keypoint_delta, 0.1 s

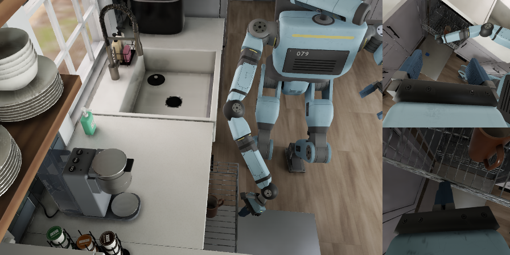R 212 1400 728, -65 71 -26, -37 0 93, 0. L 626 807 838, -79 59 -17, -28 -10 95, 94. Camera 2049, -2 74 68, 100 2 0

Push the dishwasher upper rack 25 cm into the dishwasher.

R452501499498500506497500515 L499500500500500499500500500
